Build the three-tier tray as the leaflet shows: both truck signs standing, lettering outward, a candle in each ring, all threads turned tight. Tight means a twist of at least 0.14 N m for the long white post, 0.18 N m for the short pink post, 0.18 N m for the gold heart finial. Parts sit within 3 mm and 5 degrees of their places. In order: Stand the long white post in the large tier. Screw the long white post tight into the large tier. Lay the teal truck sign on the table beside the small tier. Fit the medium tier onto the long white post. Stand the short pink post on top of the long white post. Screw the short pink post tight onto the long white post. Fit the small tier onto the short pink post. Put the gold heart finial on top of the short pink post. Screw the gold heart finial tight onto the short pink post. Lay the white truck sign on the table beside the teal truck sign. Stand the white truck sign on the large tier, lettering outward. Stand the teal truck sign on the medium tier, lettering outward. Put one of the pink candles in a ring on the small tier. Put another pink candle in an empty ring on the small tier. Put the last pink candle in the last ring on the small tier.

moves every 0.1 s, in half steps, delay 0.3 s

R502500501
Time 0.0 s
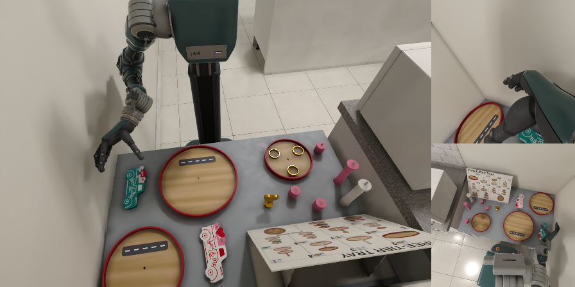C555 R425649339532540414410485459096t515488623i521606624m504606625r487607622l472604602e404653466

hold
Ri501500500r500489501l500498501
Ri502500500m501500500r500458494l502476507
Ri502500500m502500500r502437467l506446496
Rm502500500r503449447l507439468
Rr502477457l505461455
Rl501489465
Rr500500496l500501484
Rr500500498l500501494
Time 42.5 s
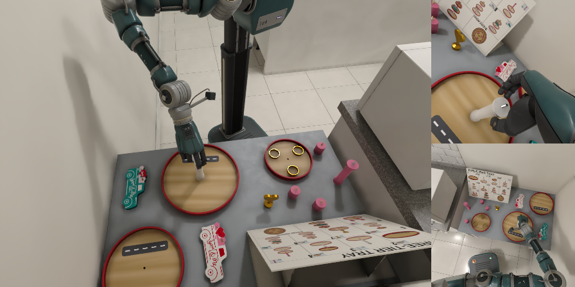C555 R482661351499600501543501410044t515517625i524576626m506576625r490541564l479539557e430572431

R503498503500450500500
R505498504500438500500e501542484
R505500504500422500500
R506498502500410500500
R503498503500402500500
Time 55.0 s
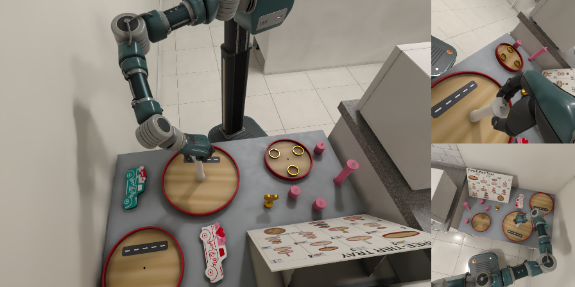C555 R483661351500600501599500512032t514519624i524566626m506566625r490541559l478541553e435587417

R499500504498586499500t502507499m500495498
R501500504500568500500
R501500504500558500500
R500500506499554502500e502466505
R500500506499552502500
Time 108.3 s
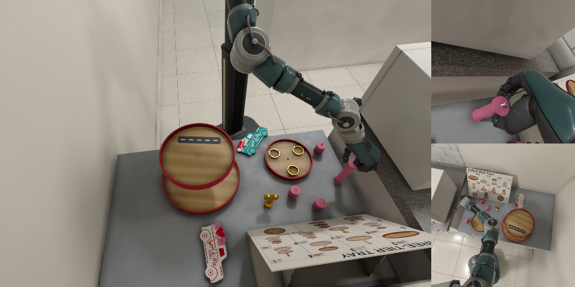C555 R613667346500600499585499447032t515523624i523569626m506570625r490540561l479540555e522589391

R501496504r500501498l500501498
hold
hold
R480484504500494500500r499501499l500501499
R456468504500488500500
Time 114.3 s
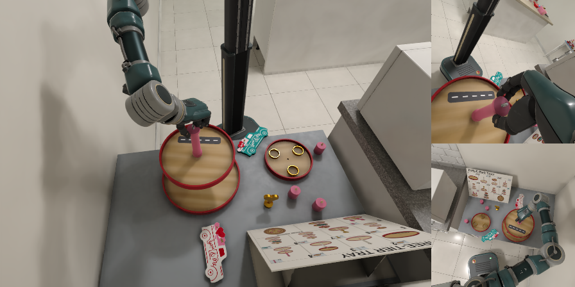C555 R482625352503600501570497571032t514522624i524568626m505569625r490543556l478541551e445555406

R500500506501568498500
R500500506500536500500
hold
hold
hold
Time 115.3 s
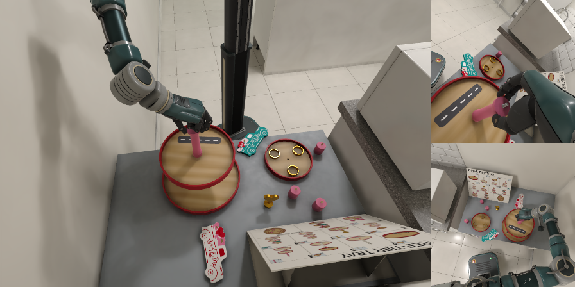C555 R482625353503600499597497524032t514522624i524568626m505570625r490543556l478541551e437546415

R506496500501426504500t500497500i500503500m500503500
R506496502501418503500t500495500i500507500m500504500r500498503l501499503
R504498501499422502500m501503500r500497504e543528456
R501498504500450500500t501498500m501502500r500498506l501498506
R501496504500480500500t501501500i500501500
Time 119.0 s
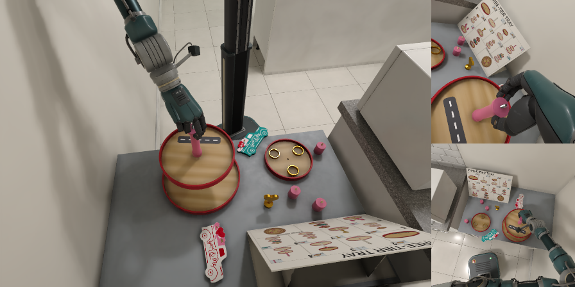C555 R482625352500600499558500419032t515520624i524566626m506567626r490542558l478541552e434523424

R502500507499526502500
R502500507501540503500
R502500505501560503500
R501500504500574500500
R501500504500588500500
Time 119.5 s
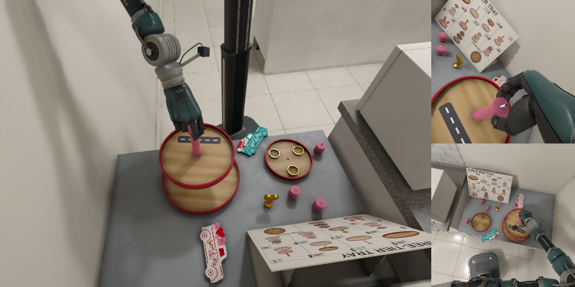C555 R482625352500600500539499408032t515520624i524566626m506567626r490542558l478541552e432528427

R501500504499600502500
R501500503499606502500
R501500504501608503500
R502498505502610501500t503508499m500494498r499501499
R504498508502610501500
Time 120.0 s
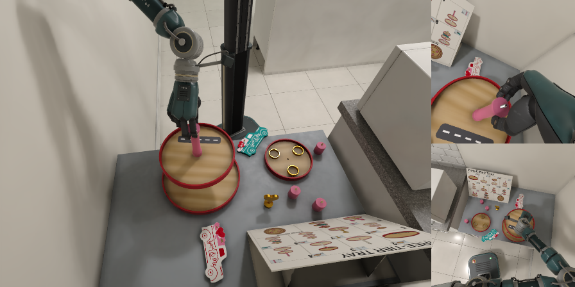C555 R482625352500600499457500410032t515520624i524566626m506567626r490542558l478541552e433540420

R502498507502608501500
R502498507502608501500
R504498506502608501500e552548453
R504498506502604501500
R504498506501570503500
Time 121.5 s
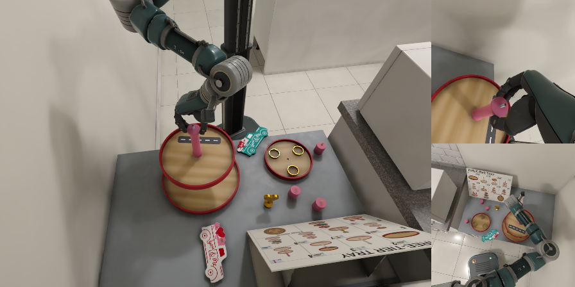C555 R482625352500600500405500532034t517519625i525568626m506568626r490543557l478541552e450562402

Rt499497500i499508499m500508499r500500502
R501498503499496502500t499500500i499508499m500506500r501497504l501497503
R501498504499492502500t499502500i500503500m500502500r500498504l501498504
R501500504500476500500i500499500r500500502l500499503
R499500504500458500500r500500502l500500502
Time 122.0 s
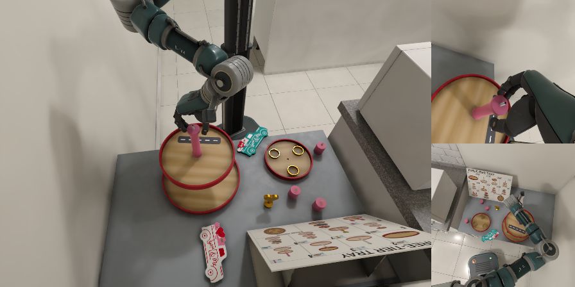C555 R482625352500600501405500531046t516515625i524576626m506576625r490542559l478541553e451562401

R497498503500432500500r500500502l500500502
R499498504500408500500
R501498504500396500500r500500502l501500502
R503498503498394499500r500500502
R503498503498394499500r500500502
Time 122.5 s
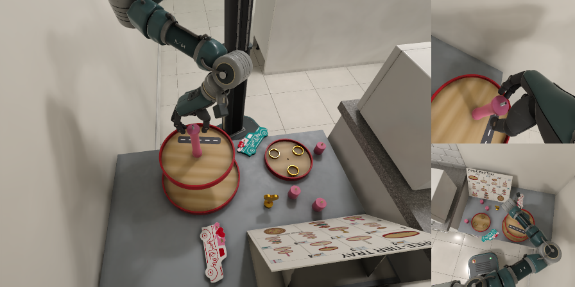C555 R482626352500600501400500493045t515517625i524577625m506576625r490541563l478539558e445557406

R501498503498394499500l500500501
R501498503500394500500
R503498503500394500500e471436558
R503498503498398499500
R501498503499402497500
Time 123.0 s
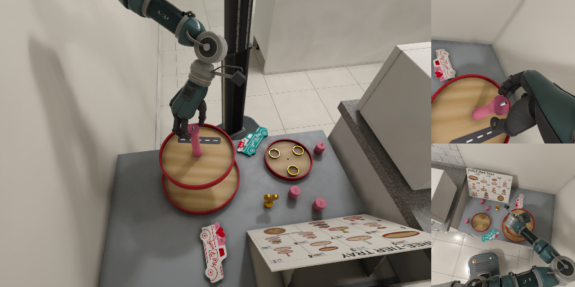C555 R482626352499600500457500410045t515517625i524576625m506576625r490541566l479539560e434540420

R499498502501420498500
R501496498499446497500
R501498498498466499500
R501500503498472499500
R501500504500472500500
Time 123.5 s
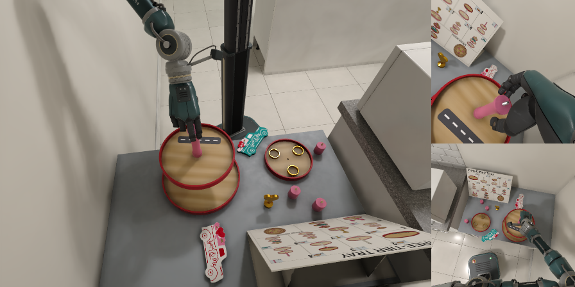C555 R482626353499600500528501404045t515517625i524576625m506576625r490541566l478539560e431529427

R501498503500472500500
R499498502500474500500e508486488
R501500503498472499500
R503500503498468499500
R504500506500462500500
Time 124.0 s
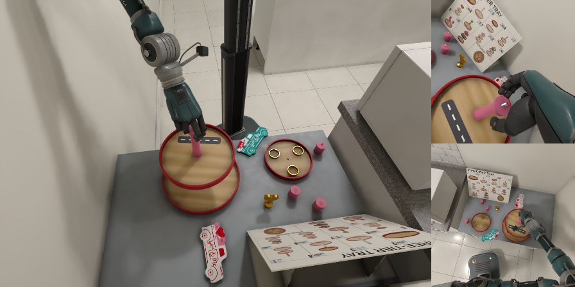C555 R482625352500600500554500416045t515517625i524576625m506576625r490541566l478539560e434525425

R507498505500460500500
R507498505500458500500
R505500504500458500500
R503498503500444500500
R501498503499418502500
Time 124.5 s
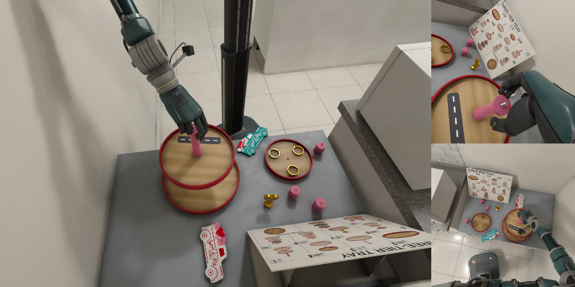C555 R482626352500600500578500437045t515517625i524576625m506576625r490541566l478539560e431532427

R502498501499398502500
R504498501500392500500
R501500503500392500500
R501500504500394500500
R501500504499394502500
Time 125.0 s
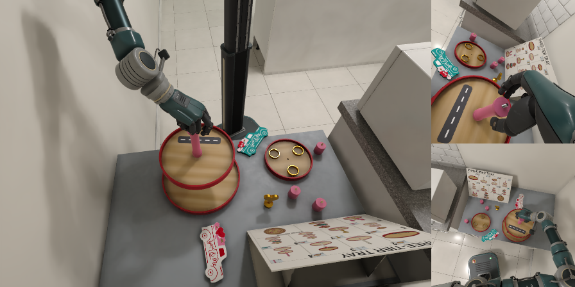C555 R482625352500600500600500495045t515517625i524576625m506576625r490541566l478539560e435544418

R499500504499394502500
R499498504499418502500e546528453
R499498504501460504500
hold
hold
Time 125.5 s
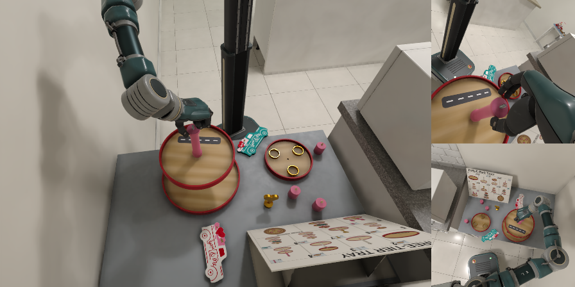C555 R483625352502600500563498578045t515517625i524576625m506576625r490541566l478539560e447555404

R499500504500500500500
hold
Rt500504500i500496500m500496500
Rt500505500i500495500m500495500
Rt500505500i500495500m500495500
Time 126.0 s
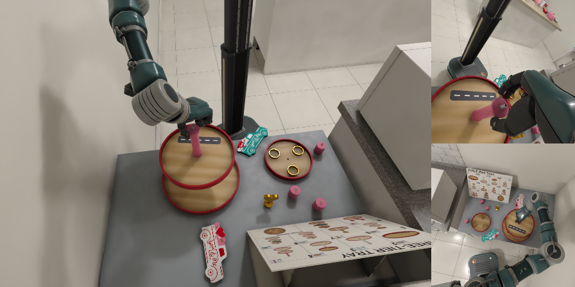C555 R482625353501600501555499584045t515517625i524576625m506576625r490541566l478539560e447555403

Rt499500500i500495500m500495500
Ri500495500m500495500
Ri500495500m500495500
Ri500495500m500495500
Rt500502500i500499500m500499500
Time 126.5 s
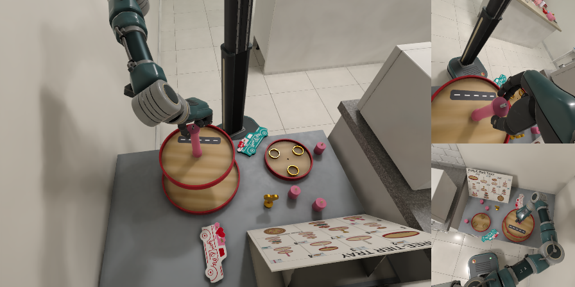C555 R482625352501600501555499584036t515519625i524570625m506570625r490541566l478539560e447555403

Rt501508499i499498499m500498499r500500499l500500499
Rt501511498i499497499m500497498r500500497l501500497
R501500503500506500500
R501500503500528500500i500495499m500495498r500500497l501501497
R501500504500554500500r500500497l501500497
R501500504498582499500l500500498
R501500503498600499500r500500497l500500498
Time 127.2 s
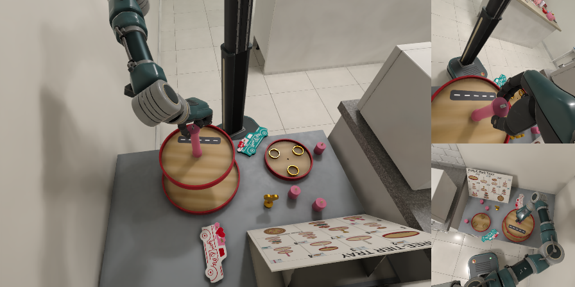C555 R482625352501600501558499582032t515520624i524567626m507568625r490541563l479539557e447555404

R501498503500606500500
R501500503500608500500
R501500503500608500500r500501498l500501499e461444563
R501498504498604499500
R501498504498588499500
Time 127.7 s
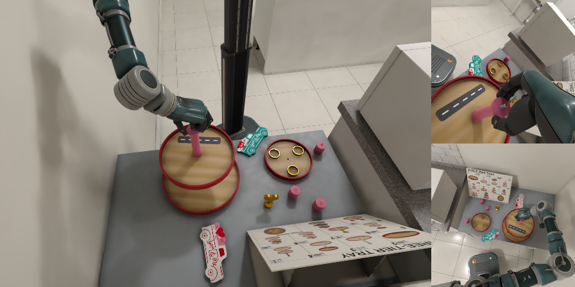C555 R482625352500600500599500517032t514520624i524567625m507567625r490540559l479539554e435544417

R498500506500574500500
R498500506500564500500
R500500506500554500500
R500500506500542500500t503508499r499501499l500501499
R500500506500534500500
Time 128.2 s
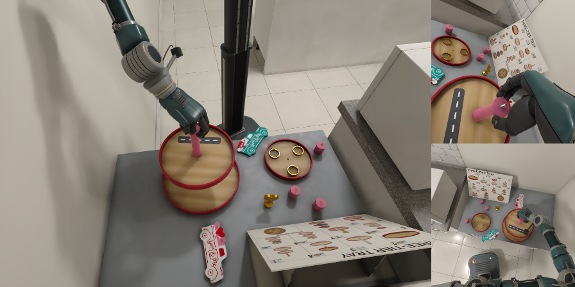C555 R482626352500600500580500441032t514521624i524567626m507568625r490541558l478540553e431532427

R502500507500530500500e510478491
R504500508499530502500
R504500508499530502500
R502500507500532500500e490526511
R502500507500540500500
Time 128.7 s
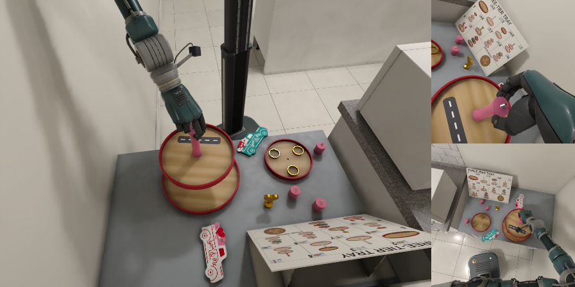C555 R482626352500600500555500417032t515521624i524567626m507568625r490542557l478541552e433525426

R502500507501554503500
R502500505501564503500
R503500503499576502500
R501500503500590500500
R501500504500602500500t503507499i499494498
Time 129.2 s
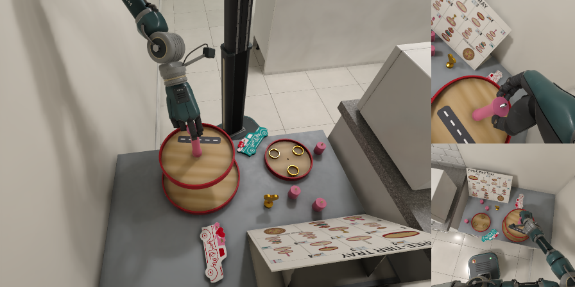C555 R482625352500600500521500402032t515521624i524567626m507568625r489542557l478541552e431532428

R501500504499608502500
R502500505501610503500
R502500505502610501500
R502498505502608501500e550556437
R502498507502608501500
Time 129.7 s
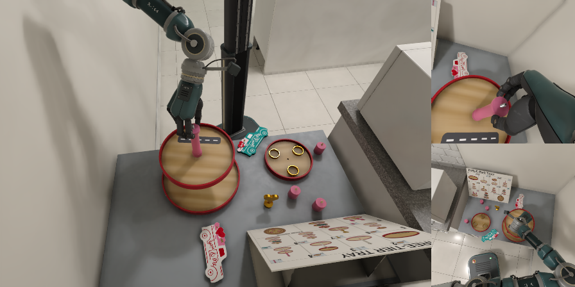C555 R481626352500600499440500420032t516521624i524568625m507568625r489542557l478541552e436546416

R504498506501608503500
R502498505501610503500t500508499
R502498505502590501500
R502498505502548501500
hold
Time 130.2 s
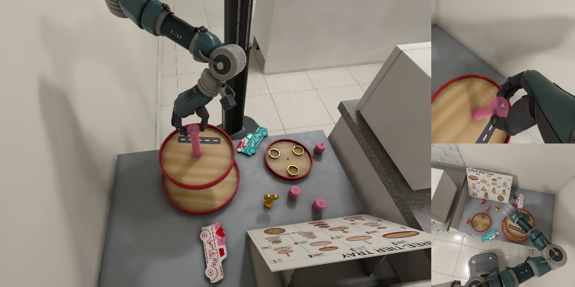C555 R481626352500600500400500503032t517521624i524567625m507567625r489542557l478541552e448558403

R502498505500502500500
hold
hold
R503498503500496500500t500505499i499497499m500497499
R503498503500488500500t500501500i500499500m500499500
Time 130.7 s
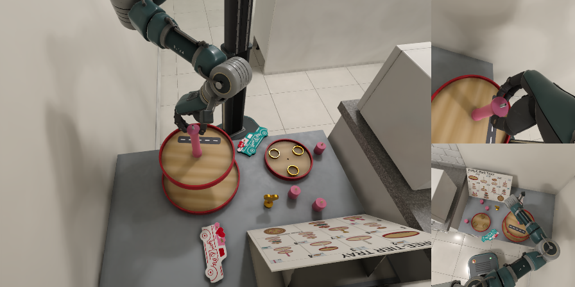C555 R481626353500600501406500534032t517520625i524567625m507567625r489542557l478541552e451560401

R502498505500472500500t500499500i500501500m500501500
R503498503500452500500t500498500i500501500m500502500
R501498503499424502500t500497500i500502500m500502500
R500498500499404502500t500497500i500502500m500503500
R501498503500394500500t499497500i500506500m500507500r500500502l500499502
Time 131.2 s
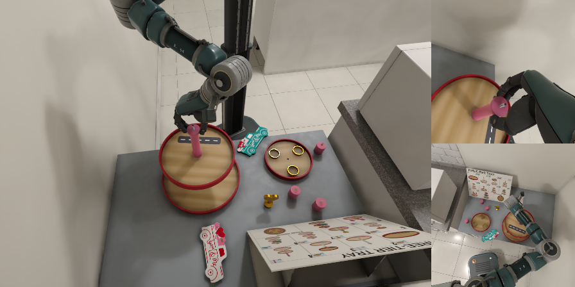C555 R482626353500600501402500522035t517519625i525569625m507568625r489542557l478541552e449559402

R501498503498394499500t499499500i499506500l500499504
R501498503498392499500t499500500i499504500r500498506
R503498503500392500500t499501500r500500504l500500503
R503498503500392500500r500501504
R503498503498394499500r500500502l501500502e471442560
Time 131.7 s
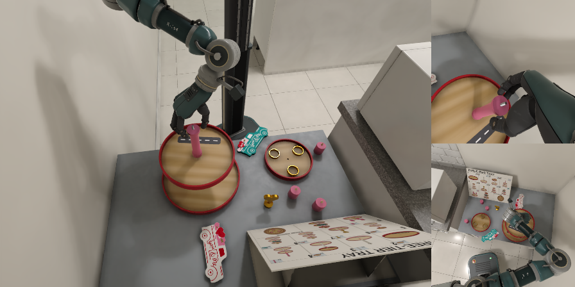C555 R482626352499600500427500432045t516516625i524577626m507577625r490542560l478540555e437548414

R501498504498398499500r500500502
R499498502501404498500
R499498502501424498500r500499501l500499501
R501498498499450497500
R500498500498466499500r500499501
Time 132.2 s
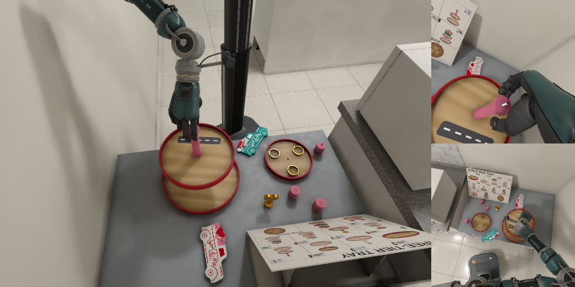C555 R482626353499600500503500400045t515517625i524577625m507577625r490541564l478540558e431534427

R499498502498470499500l501500501
R501498503500468500500l501500501
R501500503500468500500
R501500503500470500500
R501500503498468499500
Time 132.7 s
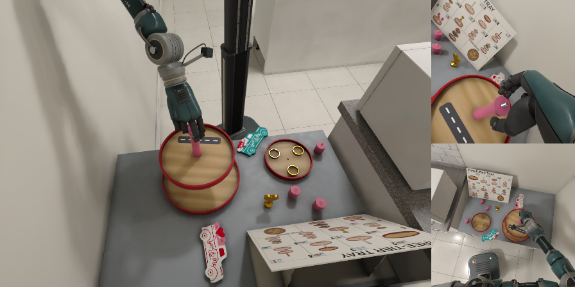C555 R482626352500600500544500410045t515517625i524577625m507577625r490540566l478539559e431529427

R503500503500464500500
R505500504500462500500
R505498504500460500500
R505498504500460500500
R505498504500454500500
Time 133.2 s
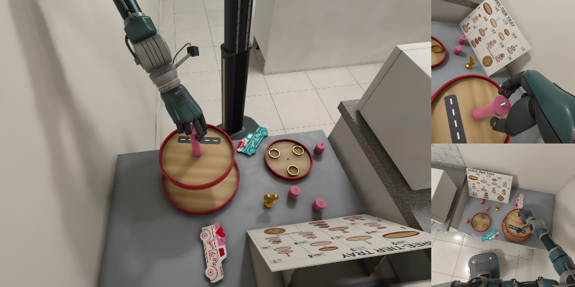C555 R482626352500600500568500427045t515517625i524577625m507577625r490540566l479539560e431531427

R503500503500432500500
R501498503498408499500
R501498503498396499500
R501498503499392502500
R503500503499392502500
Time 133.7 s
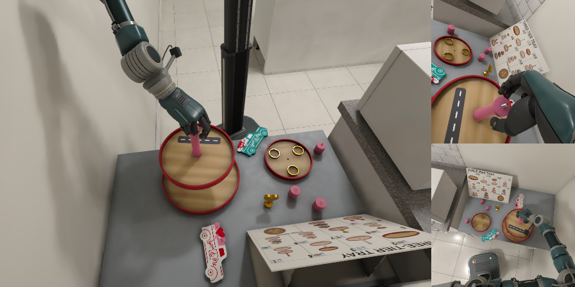C555 R482626352500600500597500476045t515517625i524577625m507577625r490540566l479539560e432540422

R501500503499392502500
R499500504499392502500
R499498504501402503500e556534441
R499498504501438503500
hold
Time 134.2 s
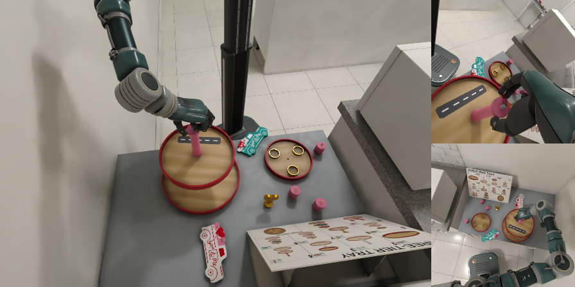C555 R483626352502600499575499566045t515517625i524577625m507577625r490540566l479539560e443553407

hold
hold
hold
Rt500501500i500499500m500499500
Rt500505500i500495500m500495500
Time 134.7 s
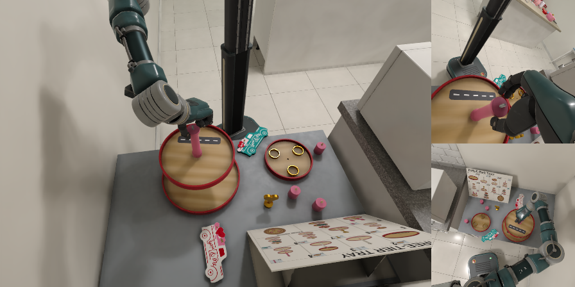C555 R482625352501600500555499584045t515517625i524577625m507577625r490540566l479539560e448555403

hold
Rt499505500i500495500m500495500
Rt499499500i500495500m500494500
Ri500495500
Ri500494500m500494500
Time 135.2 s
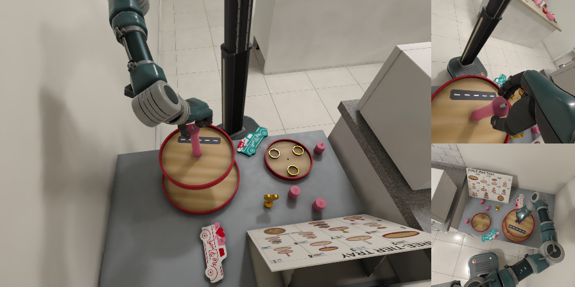C555 R482626352501600500555499584038t515520625i524572625m507572625r490540566l479539560e448555403

Ri500494500m499500500
Rt501507499i500499499m499498499
Rt501511498i499498499m500497498r500500497l500500497
Rt501509499l501500497
R501498504500516500500t500507499r500500497
R501498504500540500500t500506499i500496499r500500497l501501498
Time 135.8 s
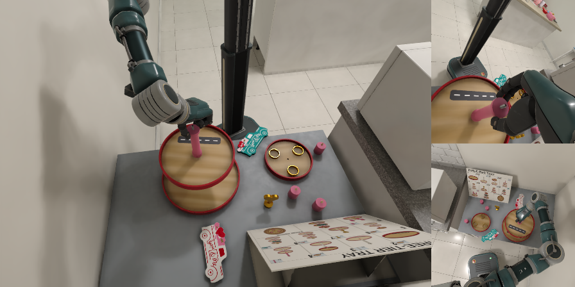C555 R482626352501600500555499583033t515519625i524567626m506568625r490540566l479539559e448555403

R501498504500570500500l500501498
R501498504500592500500r500501498
R501498504498604499500t502507499m499496499r500501498l500500498
R501498503498608499500t503508499
R501498503500608500500t503509499i499496499m499495499r500501498l500501498e459446562
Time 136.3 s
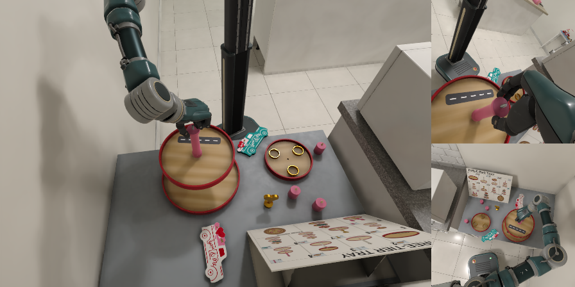C555 R482626352500600501580499559033t514520624i524567625m507568625r490540561l479540555e441551409

R501498503500608500500m500495499r500501498
R501498504498598499500
R501498504498580499500
R499500504500568500500e492472523
R499500504500560500500
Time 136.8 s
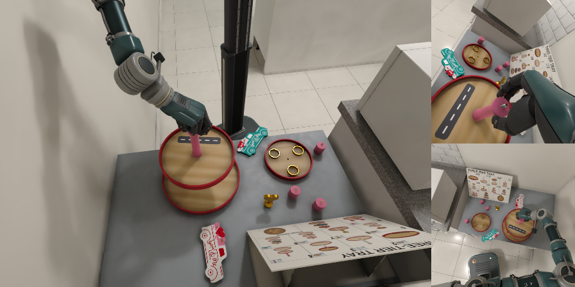C555 R482626352500600500595500469032t514521624i524567625m506568626r490542558l478541553e432537424

R500498506498548499500
R500500506500538500500
R500500506500532500500
R504500508500530500500
R504500508500530500500
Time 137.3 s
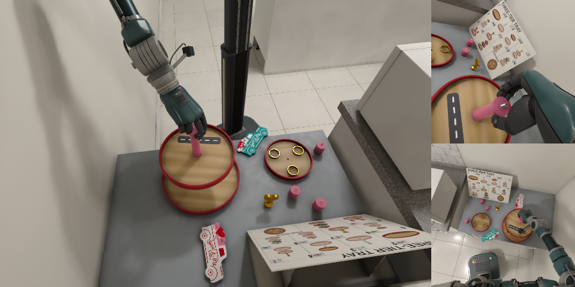C555 R482626352500600499566499425032t515521624i524568625m506569626r490542558l478541553e432529427

R502500507500532500500
R502500507499536502500
R502500505501548503500
R502500505501560503500
R501500504500566500500
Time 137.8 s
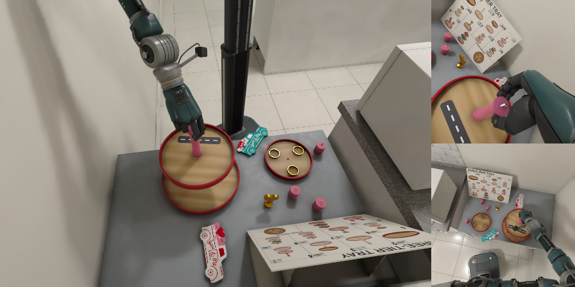C555 R482626352501600500543499410032t515522624i524568625m506569626r490542558l478541553e431528427

R501500504500580500500
R501500504499598502500
R501500503499608502500t501506499i499494499m500494498
R501500504499608502500
R501498504502608501500
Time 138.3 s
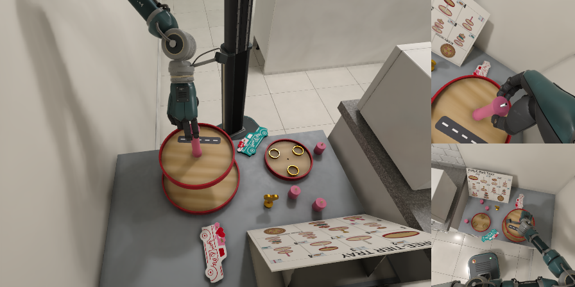C555 R482626352500600500484500401032t515522624i524568625m506569626r490542558l478541553e432537424

R500498506502610501500
R502498507502610501500e551554439
R502498507501608503500
R502498505501608503500
R502498507502604501500t499507499
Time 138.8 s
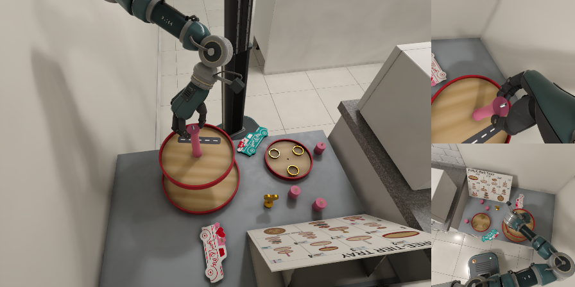C555 R481626352501600500406500466032t516521624i524568626m506568625r490542558l478541553e442553409

R502498505502570501500
hold
R502498505500504500500
hold
Rt499506499i499496499m500496499
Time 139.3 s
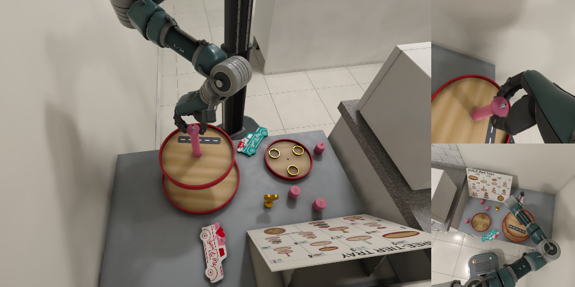C555 R481626352500600501406499534032t516521625i524568626m506568625r490542558l478541553e451560401

R502498505500496500500t500502500i500499500m500499500
R502498505500490500500t500499500i500501500m500501500
R501498503500472500500i500501500m500501500
R501500503498452499500t500498500i500501500m500502500
R501500503498428499500t500497500i500502500m500503500
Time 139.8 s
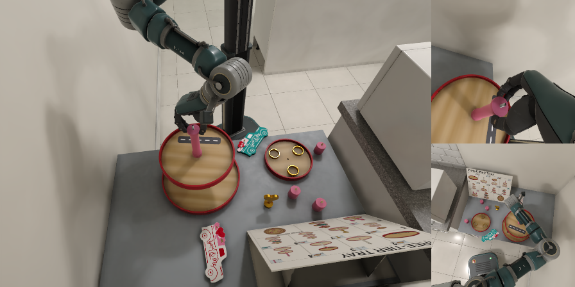C555 R482626353500600501405499532034t516520625i524569626m507568626r490542558l478541553e450560401

R501498503498406499500t500495500i500506500m500506500r500500501l500500501
R502498501499394502500t499497500i499508500m500506500r500500502l500499503
R501498503499392502500t499500500i499505500
R501498503500392500500r500497504l500500503
R501496503498392499500t500502500i500499500r500498504l500500502
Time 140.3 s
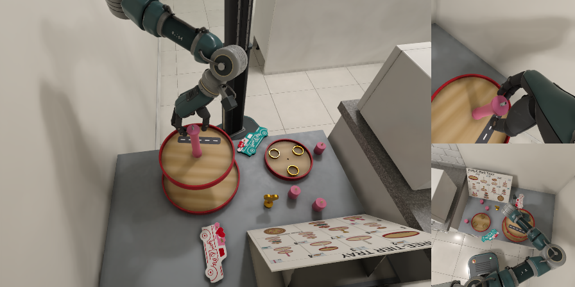C555 R482626352500600500406500466045t516515625i524575626m507574626r490542559l478541554e442554408

R501496503498394499500
R503498503498394499500r500500502l500500502e468444563
R503500503500398500500r500500502
R501498503501402498500r500500502
R499498502501422498500l501498502
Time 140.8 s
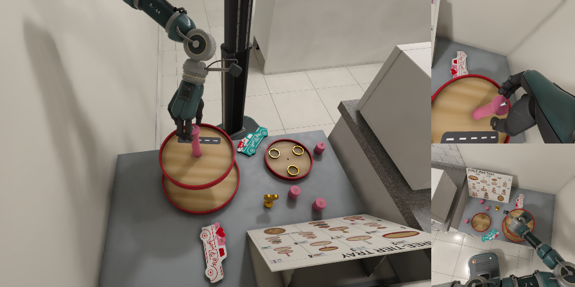C555 R482626352499600500474500403044t515517625i524577626m507576626r490540564l478540557e432538423

R498496499499448497500
R500498500499464497500l501499500
R501498503498468499500l501500500
R501498503498468499500
R501500503500470500500
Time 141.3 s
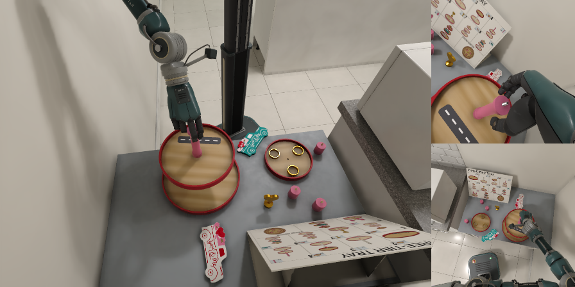C555 R482626352500600500536500407044t515517625i524577626m507576626r490540566l479539560e431531428

R501500503500470500500
R501500503500466500500
R501500503500464500500
R505498504498462499500
R507498505498462499500
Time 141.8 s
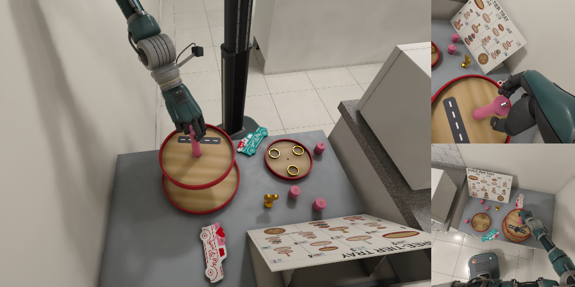C555 R481626352500600500560500420044t515517625i524576626m507576626r490540566l479539560e432528427

R505498504500462500500
R505498504500456500500
R503498503499432502500
R503498503499410502500
R504500501500396500500
